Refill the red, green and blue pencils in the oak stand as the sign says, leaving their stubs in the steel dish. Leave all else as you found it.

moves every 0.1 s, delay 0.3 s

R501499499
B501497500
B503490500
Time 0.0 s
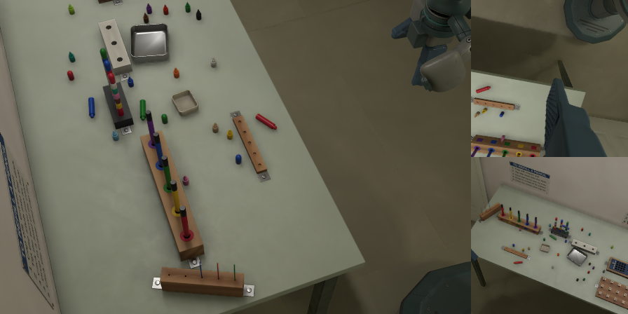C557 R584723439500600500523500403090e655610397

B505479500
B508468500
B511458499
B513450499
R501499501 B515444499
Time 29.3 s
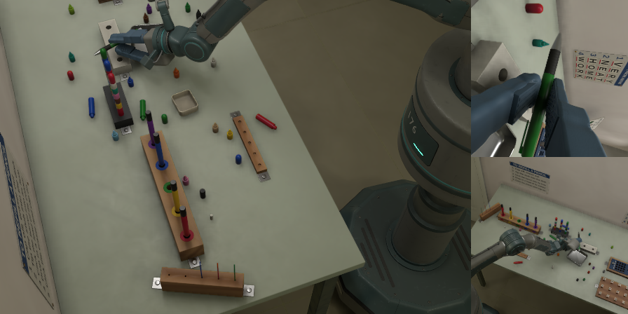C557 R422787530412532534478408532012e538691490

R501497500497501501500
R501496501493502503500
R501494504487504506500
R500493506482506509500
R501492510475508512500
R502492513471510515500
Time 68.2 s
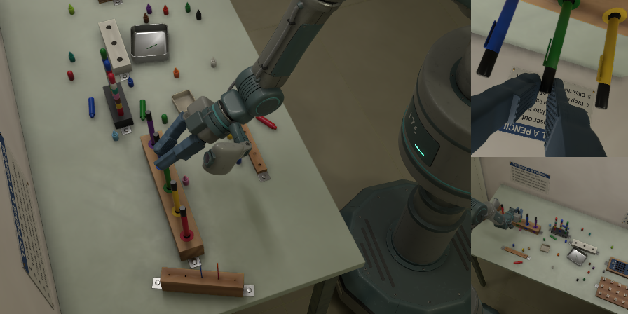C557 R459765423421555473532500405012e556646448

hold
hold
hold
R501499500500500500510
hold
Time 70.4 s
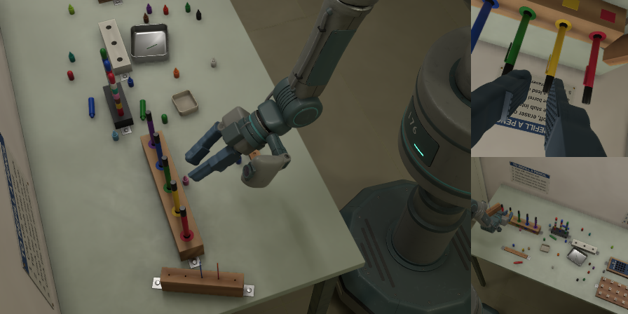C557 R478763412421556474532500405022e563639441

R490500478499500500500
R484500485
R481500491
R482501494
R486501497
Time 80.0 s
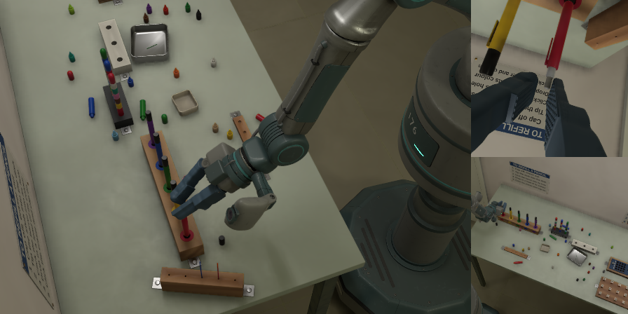C557 R469765394422556473532500405015e562645430

hold
R501499501499500500485
hold
hold
hold
hold
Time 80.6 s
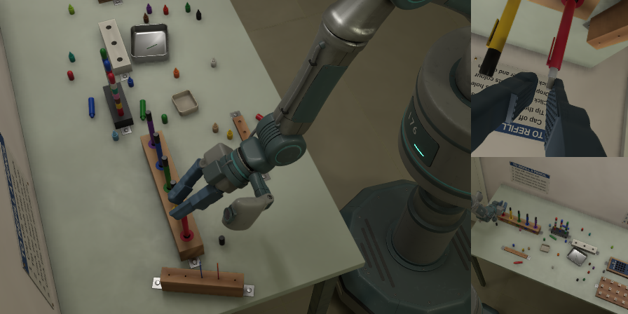C557 R468765394422556473532500405015e561646430

hold
R500498503
R499498505
R499497505
hold
R500495503
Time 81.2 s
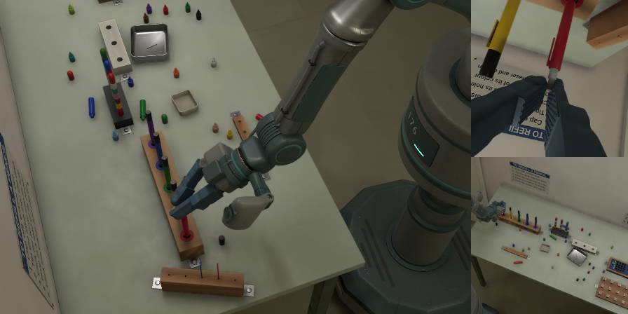C557 R468765394422556472533499405005e561646430

R501494502
R502494500
R502493497
R502492497
R502492499
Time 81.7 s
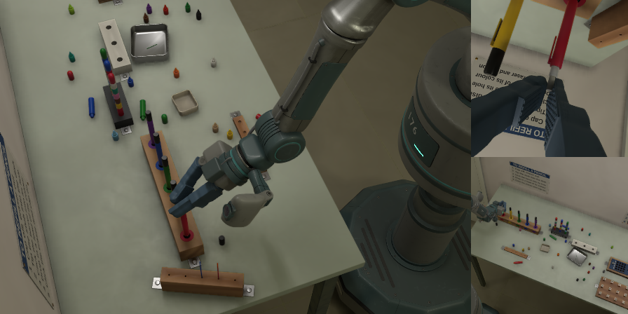C557 R468764395422556472533499405005e562645431

hold
hold
hold
hold
R504495503
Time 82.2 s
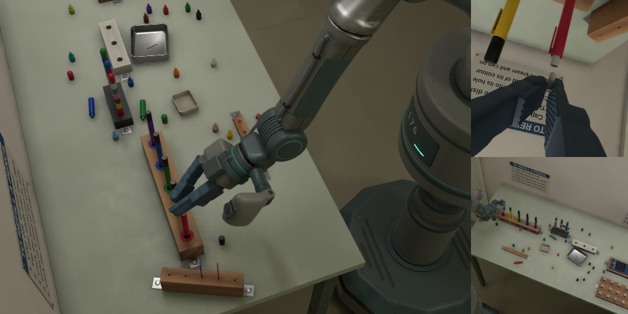C557 R468762394422556473532499405005e563643431

R508493506
R516494513501501500500
R523499517
R524508518
R520518515
R515531512
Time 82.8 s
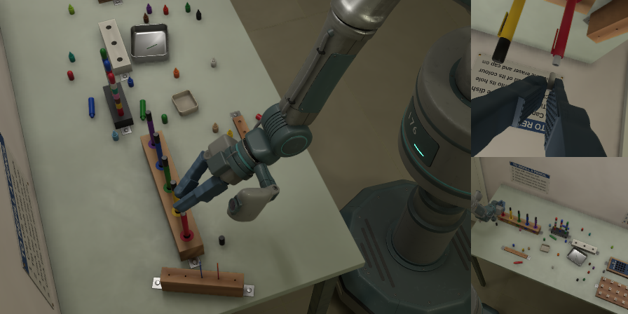C557 R471760396421556473532500405005e565641432

R512542510
R509549507
R507550505
R505547503
R503541502
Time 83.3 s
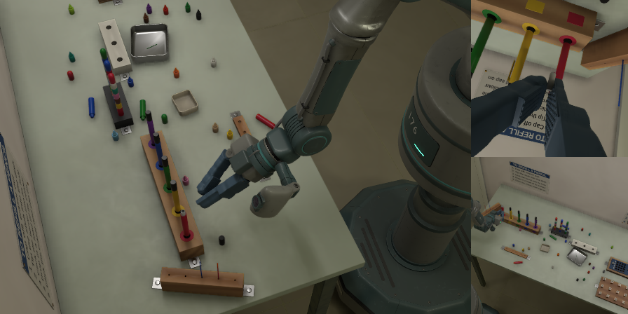C557 R481773403421556474532500405005e560646431

R502532501
R501523501
R501515500
R501509500
R501504500
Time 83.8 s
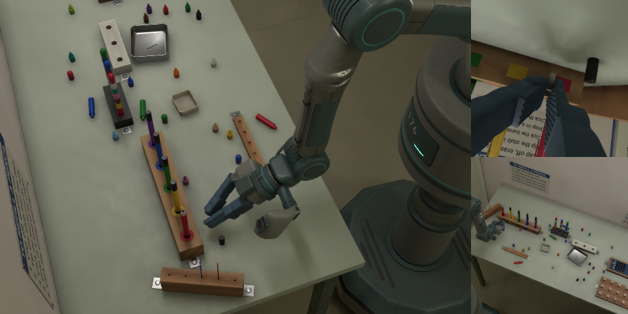C557 R483796404421556474532500405005e549666427

R501502501
hold
hold
hold
R501499501
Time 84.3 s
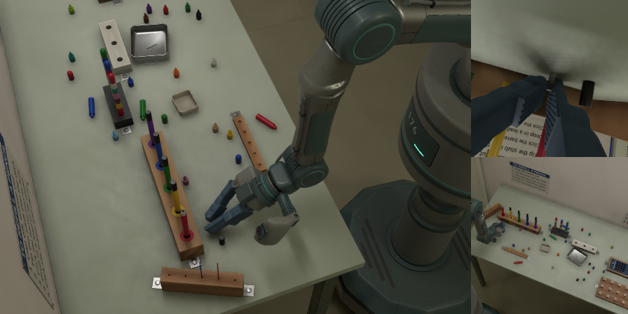C557 R483801404421556474532500405005e547671426

R501500501
hold
hold
R501501501
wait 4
R501499501
hold
hold
hold
R501499501500500500510
hold
hold
R500498500
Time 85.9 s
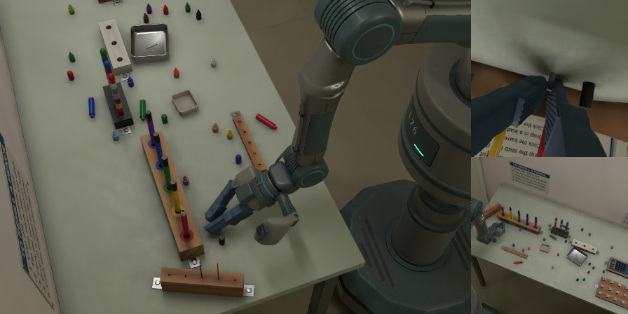C557 R483801404421556474532500405005e547671426

hold
R501499499
R502498498
R502493498
R501487499
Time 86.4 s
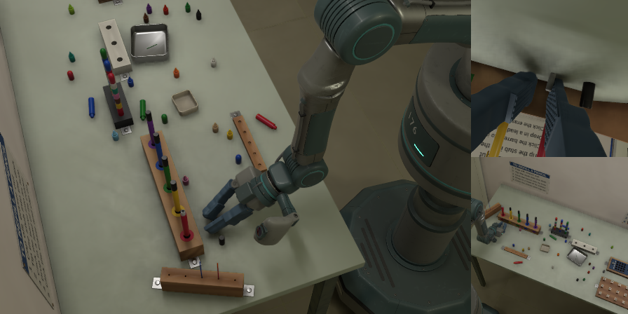C557 R483801404421556474532500405016e547671426

R501482500
R501478500499500501509
R502474498499500502500
R503474496499500503500
R504479493498500505500
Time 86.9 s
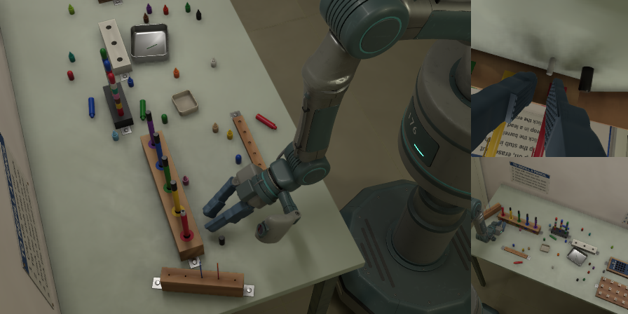C557 R483796403421556474532500405016e549667426

R503486490498500507500
R498491488498500507500
R491495487498500505500
R484498489498500503500
R480499490499500502500
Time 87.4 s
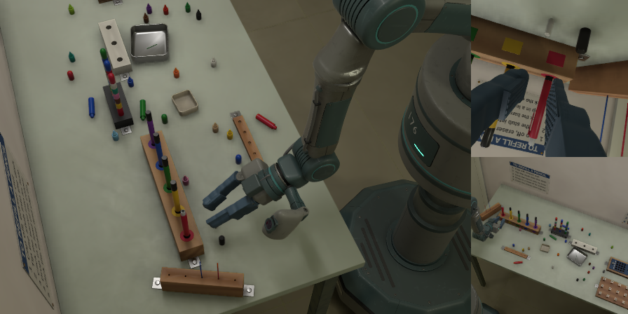C557 R484786400417549472532500405025e553661425

R479500492
R481501494
R485502496
R490501498
R494500500
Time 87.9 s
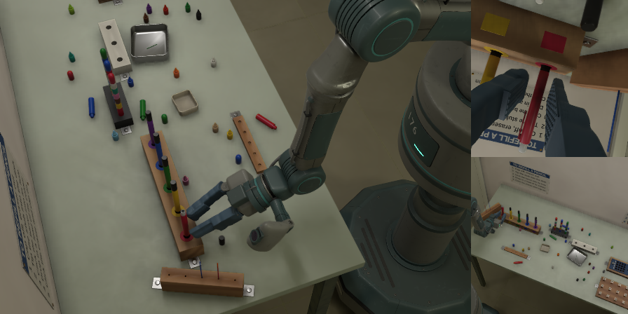C557 R475786394415544472532500405025e552665422

R497499502
hold
hold
R501499501500500500475
hold
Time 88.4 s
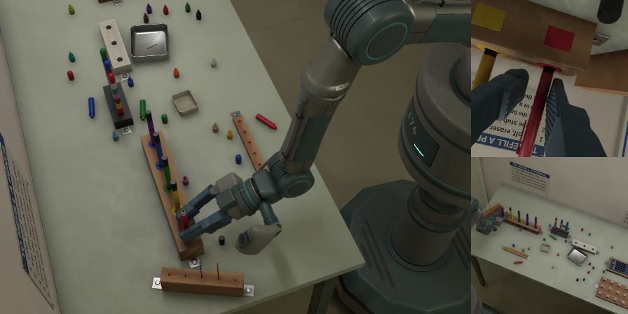C557 R470787394415545472532500405025e550667423

hold
hold
hold
hold
hold
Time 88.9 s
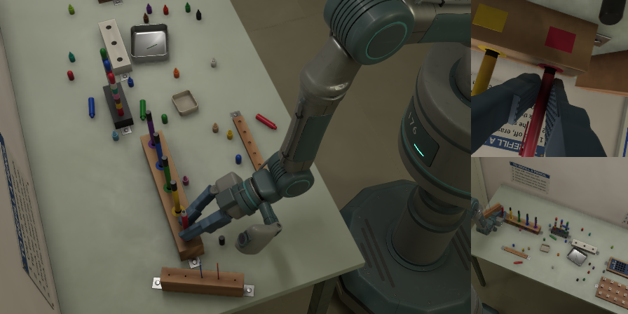C557 R470788394415545472532500405012e550667423

R501497501
R501494501
R501491501
R501488500
R501485500
R501482500
R501477501
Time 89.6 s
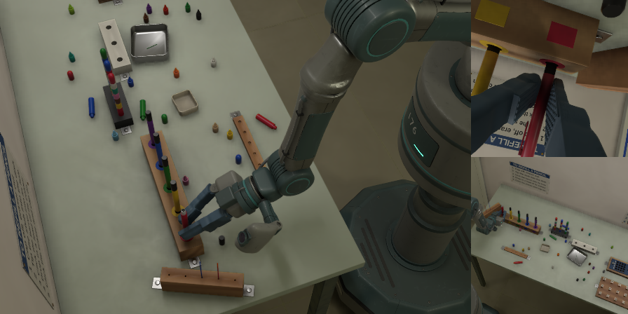C557 R470786394415545472532500405012e551666423

R501475501
R501478501
R501484501
R500491500
R500496501
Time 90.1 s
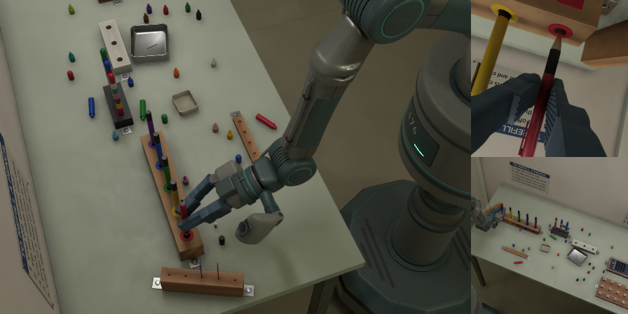C557 R470776394415545472532500405012e554658425

hold
hold
R505498503497502500500
R509497507494505499500
R513497517489510498500
R514498528484514497500
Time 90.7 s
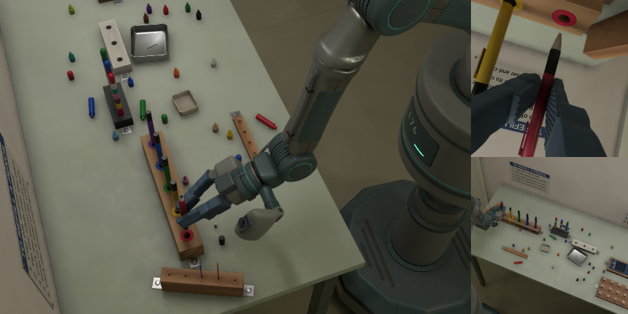C557 R470773394415545472532500405012e556655426

R509500542481518497500
R503500551479519497500
R497501555480518497500
R493501556481517498500
R490502555483516499500
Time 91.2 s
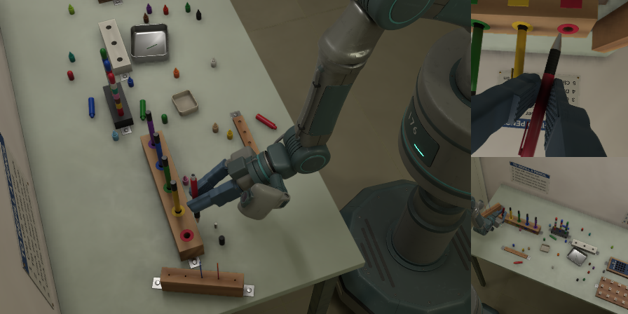C557 R476772407411542480509474404012e555653431

R488502555484516499500
R487502555484515500500
R486501554485514500500
R485502554485513501500
R485502554485513501500
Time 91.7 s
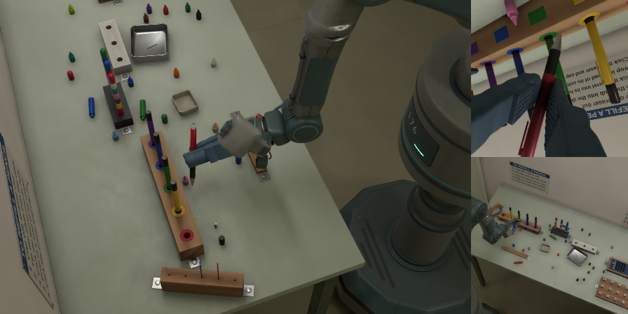C557 R472774433409540492484446418012e550654443

R486503554485513501500
R485501553485514501500
R485501553485514502500
R485502554486513502500
R484503553486513503500
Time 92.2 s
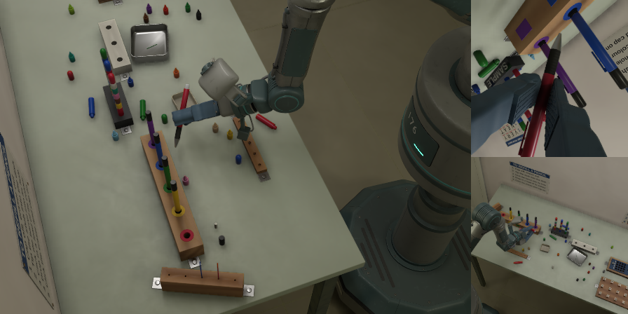C557 R464776462408538502468425442012e546658460

R482502552485513503500
R480502550485513503500
R478502550485513504500
R475503548486513504500
R473504546486512504500
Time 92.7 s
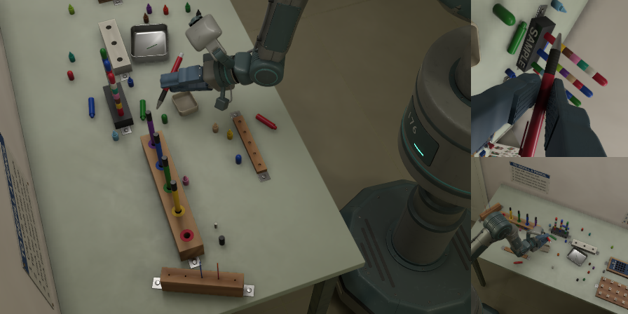C557 R456778490408536514462412474012e544663476

R469504543487512505500
R466505541487512505500
R464505536488511505500
R464505531489510505500
R468504523491508504500
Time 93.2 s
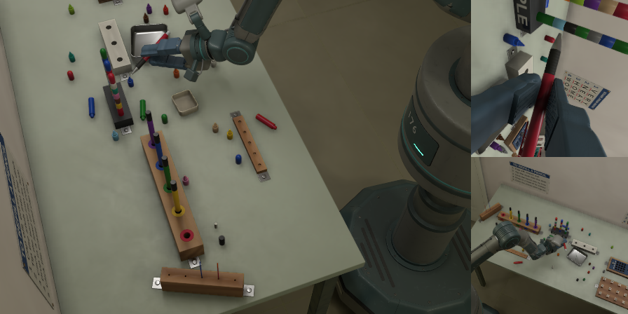C557 R440781518409534526468406509012e541676489

R473503516493506503500
R482501509496504502500
R489500504498502501500
R495499500499501501500
hold
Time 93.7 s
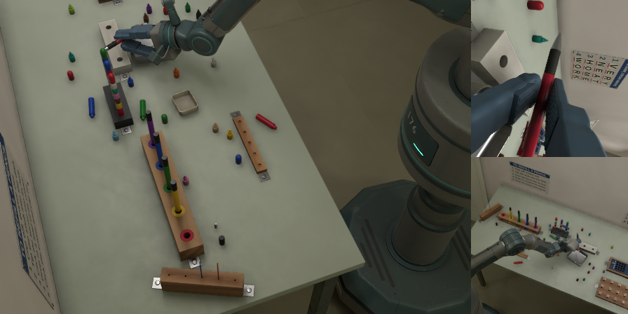C557 R425784531411533532476407529012e539688492

hold
hold
hold
hold
R502498498
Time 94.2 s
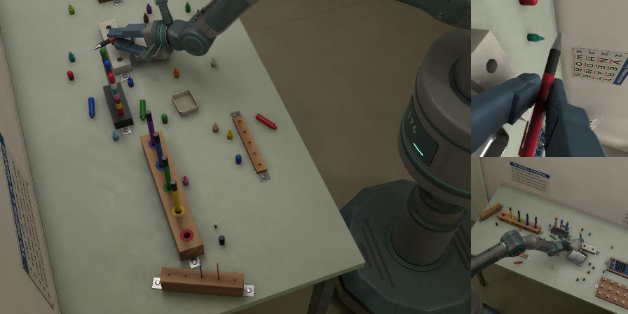C557 R421785533412532534478408532012e538691492

R502498497
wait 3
R501497501498501501500
R500496503494502503500
R500495505487505506500
R500495507481507509500
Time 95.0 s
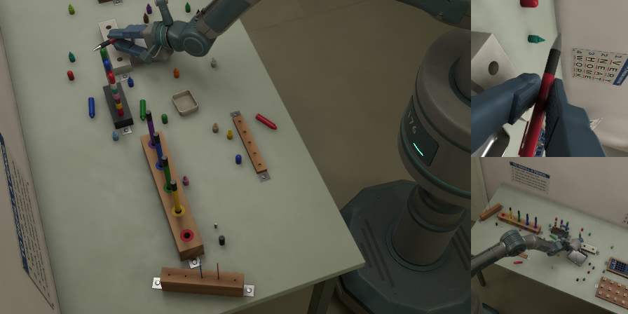C557 R421785532412532534478408532012e538691491

R501495509475509512500
R502495512471510515500
R504496514469510516500
R505498515471509515500
R505499513476507512500
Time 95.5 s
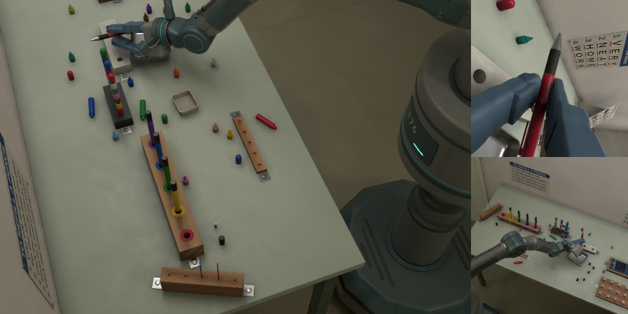C557 R421783536411529534498421561012e539692494

R504500510481505509500
R504500507487504507500
R503500505492502504500
R502499501496501502500
hold
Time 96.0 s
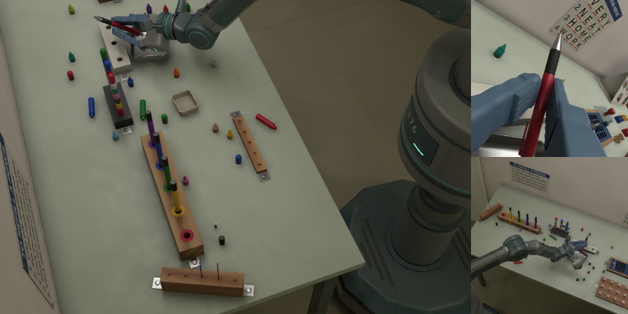C557 R422783542409524534521454587012e539695497

hold
hold
hold
R502496499503498499500
R502494498507496497500
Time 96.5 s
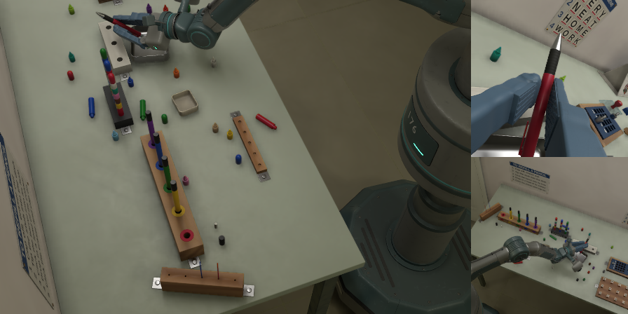C557 R423784544409523535525462589012e540696498

R503489496514492494500
R506486491521489491500
R511483483528485490500
R516484475531483489500
R521485466532482490500
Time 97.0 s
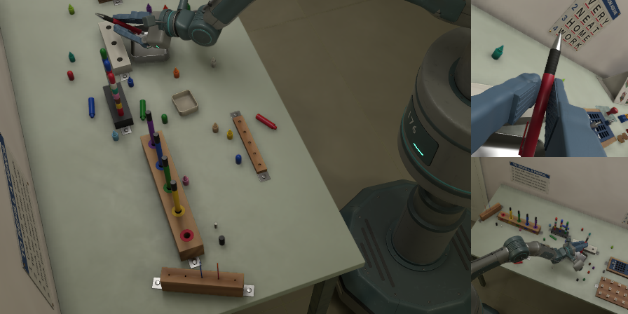C557 R423782543408524531517452586012e540694499

R524487459531482491500
R527491454527483493500
R529493452524485495500
R530495452521487496500
R530497452519488496500
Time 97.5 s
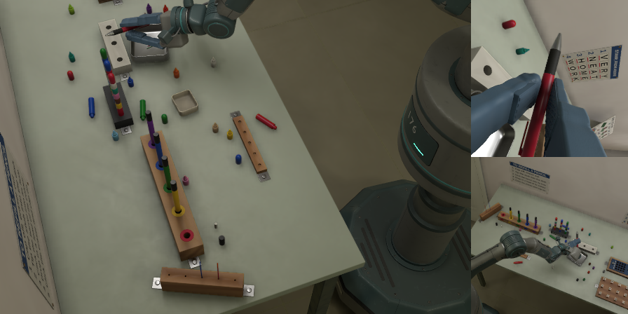C557 R432775529406528518484414549012e543678497

R529498451518488497500
R529498450518488498500
R528498450517488498500
R527498450517489498500
R525497449517489498500
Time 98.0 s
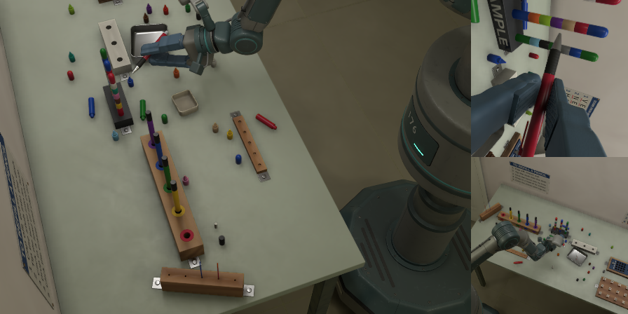C557 R446773504406532508469405507012e545666487

R525498448518488499500
R524498448518488499500
R523498448517488499500
R521497447517488500500
R520497447517488500500
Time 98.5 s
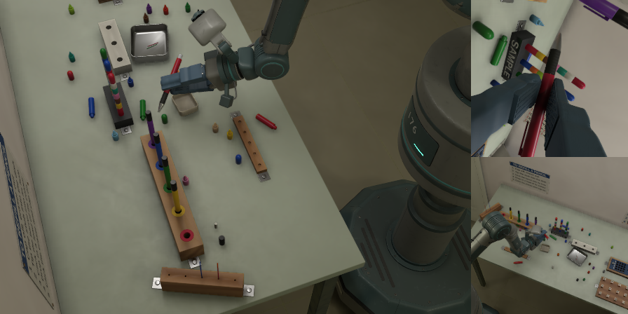C557 R459772478406534500467410470012e547658474

R518498447517488500500
R517497447517488500500
R516497446517487501500
R516497446517487501500
R514498446518487502500
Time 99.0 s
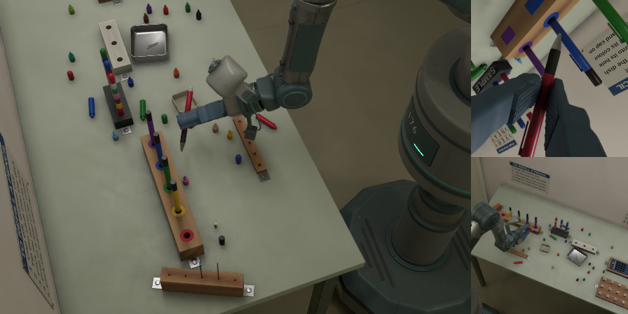C557 R469772451408537492476426437012e548654457

R512498446518487502500
R509499445519485502500
R506499446520484503500
R501501449522483504500
R496503454522483504500
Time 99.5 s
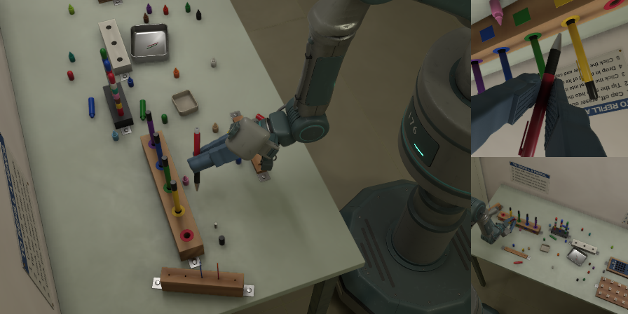C557 R476771423410540484494451413012e553652438

R491504464520484504500
R488504475516486503500
R489503487511490502500
R492501495507494502500
hold
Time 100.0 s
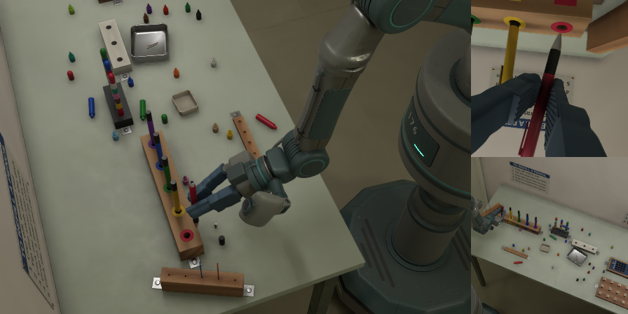C557 R474773397413543475522488403012e557654426

R499499501
hold
hold
hold
hold
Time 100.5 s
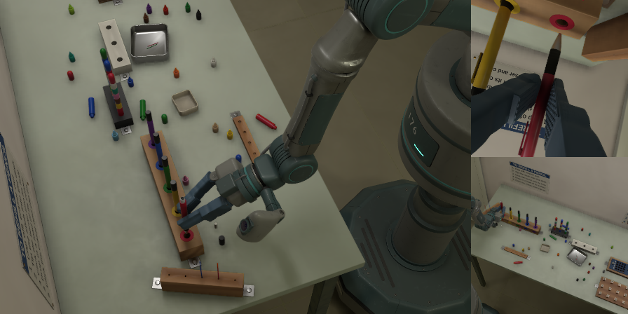C557 R470774394415544471532500405012e555656425

R501499502
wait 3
R501503501
R500507501500500499500
R500511501
R500512501
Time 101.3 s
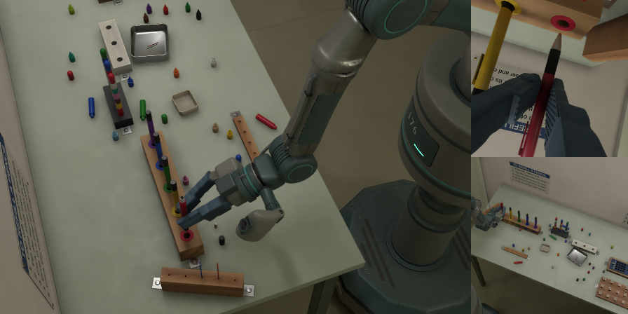C557 R470774394415544471532500405012e555656426

R501514501
R501514501
R501514501
R501514501
R501512501
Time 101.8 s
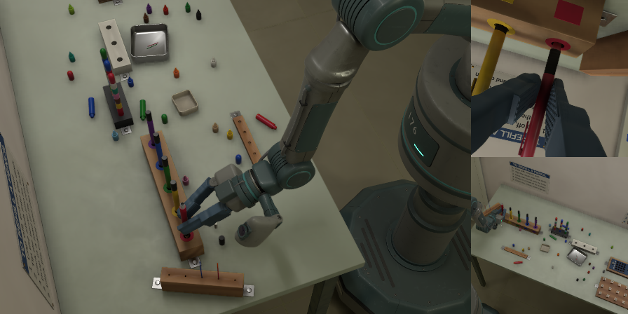C557 R470781394415545471532500405012e553661425

R501511501
R501509501
R501506501
R501505502
hold
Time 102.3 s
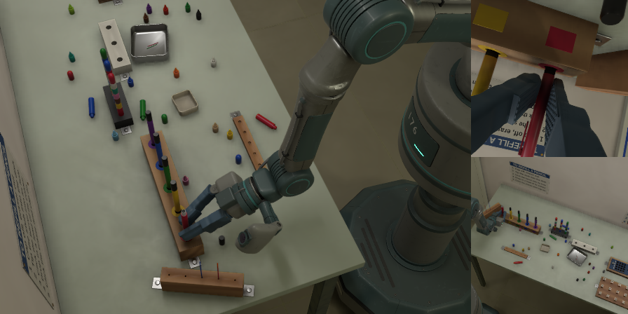C557 R470788394415544471532500405012e550667423

R501502502
R501498501
hold
hold
hold
R501498502500500500513
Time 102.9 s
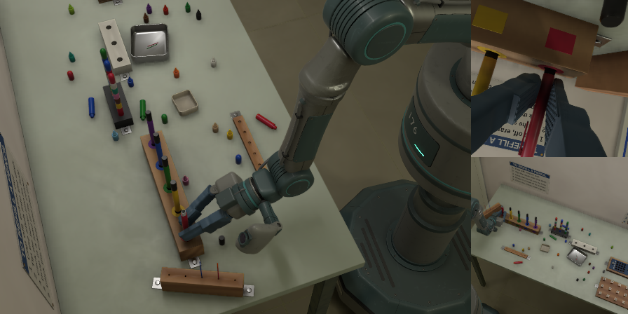C557 R470788394415544471532500405012e550668423

hold
hold
R501498501
R501498500
R502497499
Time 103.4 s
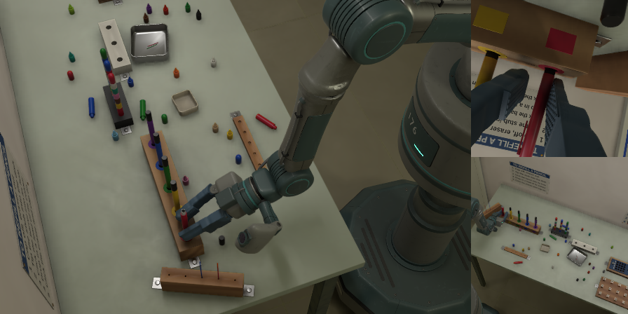C557 R470788394415544471532500405025e550667423

R505497499
R509496501
R514496504
R520495507
R522492506500500500486
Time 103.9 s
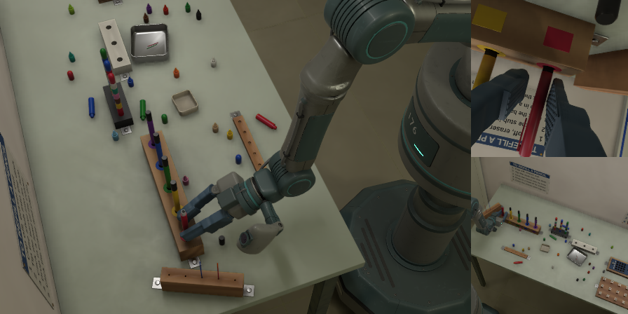C557 R471787394415545471532500405025e550667423

R522488502501500499500
R519482492501500498500
R516473481501500497500
R513466472501500496500
R513463466502500495500
